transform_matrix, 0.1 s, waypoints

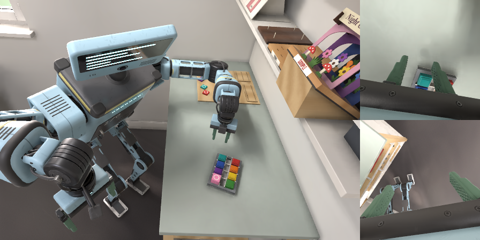R 466 -372 271, 0 0 -100, 0 -100 0, 110. L 528 230 76, 1 0 -100, 93 37 1, 47. Base. Camera 782 -451 856, -42 58 -70, 78 63 5
right matrix: 1.000 0.000 0.001 0.466 0.000 -1.000 0.001 -0.372 0.001 -0.001 -1.000 0.271; gripper: 0.110
left matrix: -0.367 0.930 0.014 0.528 0.930 0.367 -0.002 0.230 -0.007 0.013 -1.000 0.076; gripper: 0.047
base: 0.000 0.000 0.000

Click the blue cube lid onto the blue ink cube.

right matrix: 1.000 0.000 0.001 0.465 0.000 -1.000 0.000 -0.371 0.001 0.000 -1.000 0.270
left matrix: -0.398 0.917 0.004 0.493 0.917 0.399 -0.002 0.300 -0.003 0.003 -1.000 0.075
